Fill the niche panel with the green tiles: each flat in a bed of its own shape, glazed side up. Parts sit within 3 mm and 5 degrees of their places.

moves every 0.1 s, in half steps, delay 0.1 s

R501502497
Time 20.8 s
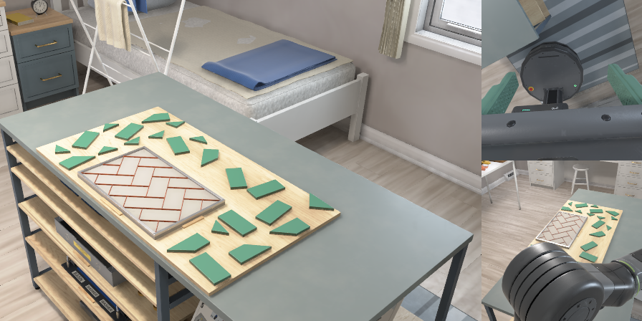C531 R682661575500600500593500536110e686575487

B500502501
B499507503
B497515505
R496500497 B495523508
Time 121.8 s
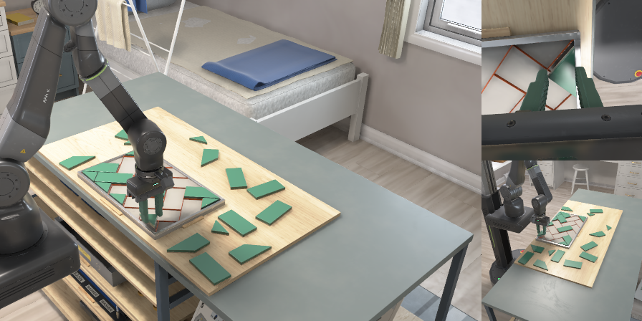C531 R449729557500600500427500432033e413585556

R499514498
R497506499
R497502499500500500510
R498500501500500500506
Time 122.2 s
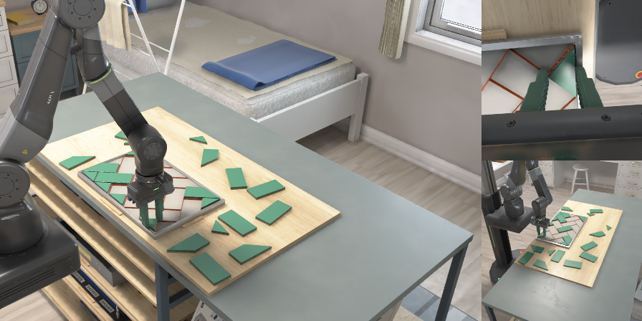C531 R449732557500600500427500432033e416587557

hold
hold
hold
hold
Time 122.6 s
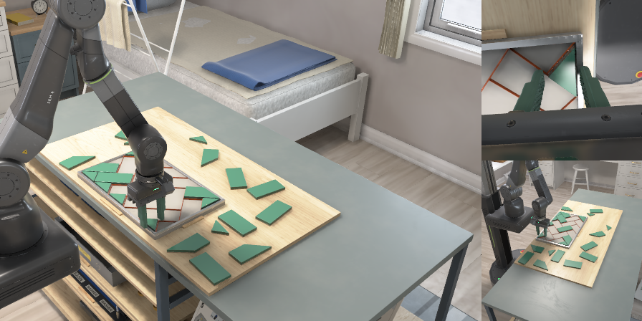C531 R449732557500600500427500432039e416587557

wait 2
R499486498
R501474497500500500523
R507466489
R521468476
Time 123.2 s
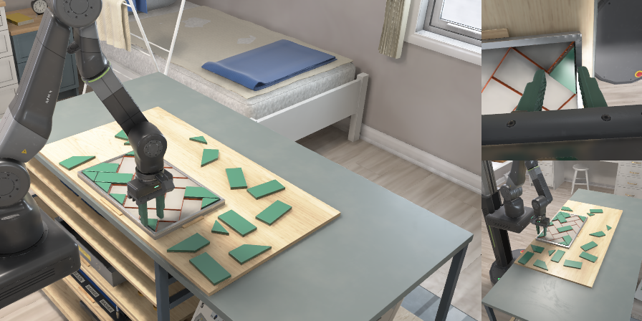C531 R450729556500600500427500432040e412585555

R543476454500502500500
R564486435500504500500
R582494418500504500500
R590498409499504498500
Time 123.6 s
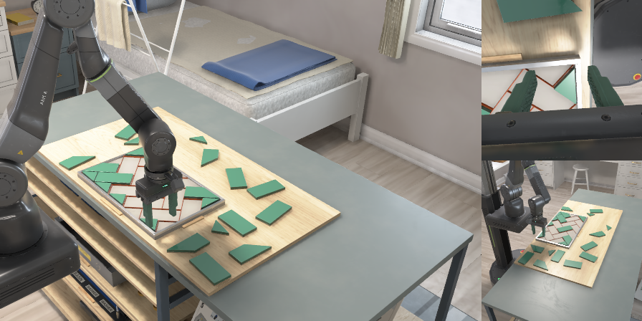C531 R460724546499600500425500433062e417585546

R595500404499504498500
R593504405499504498500
R585510412497504499500
R573514426497504499500
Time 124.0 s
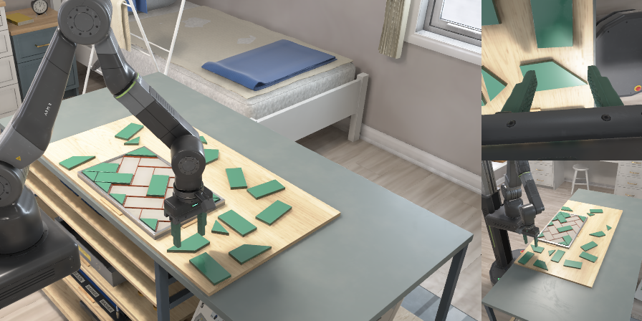C531 R480725526500600501423500436062e429592536

R552514449
R530512469
R513506486
hold
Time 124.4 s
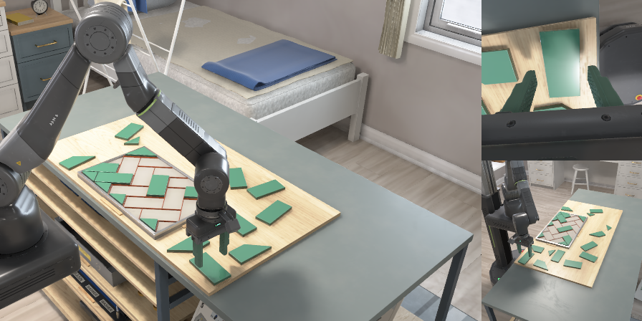C531 R490728516500600500423500437062e436596532

hold
hold
R497516499500502500500
R498530497
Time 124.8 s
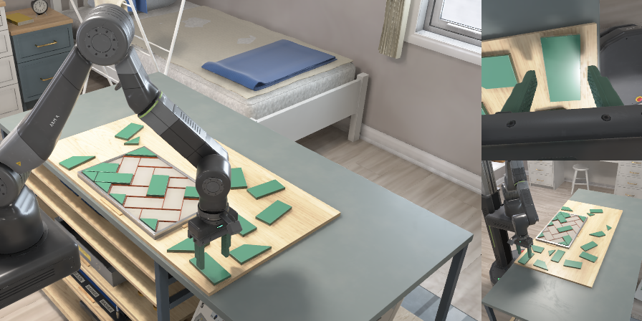C531 R490729516500600500422500437062e436597532

R498534497
R497526499
R496516500
R498506501
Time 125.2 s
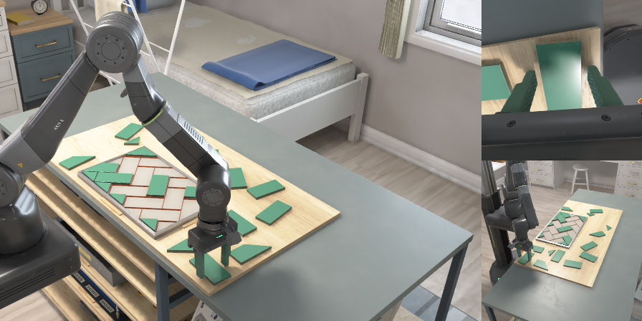C531 R490735515500600500422500437062e440600532

hold
R498498501500500500482
hold
hold
hold
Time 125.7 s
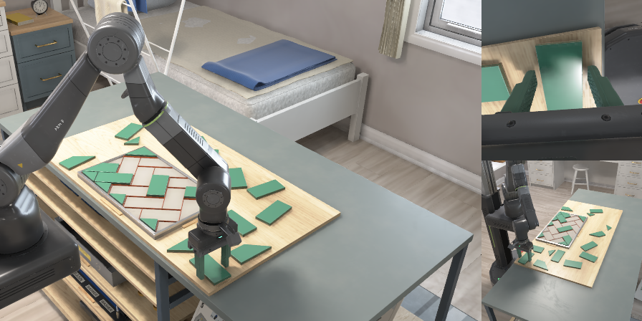C531 R491735515500600500422500437056e441600532

hold
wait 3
R497482499
R497466502
R490456510500498500500
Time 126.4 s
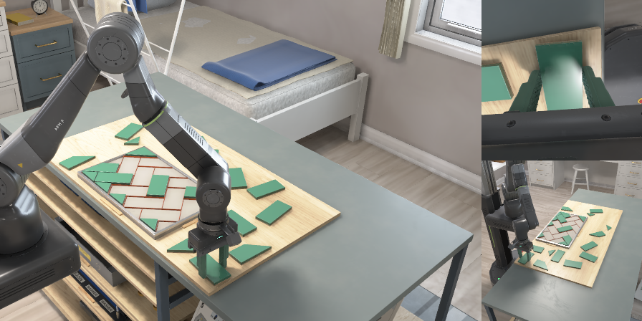C531 R490733515500600500422500437049e438598532

R479458524500492500500
R463466544500486500500
R448478567502480499500
R432490590500472500500
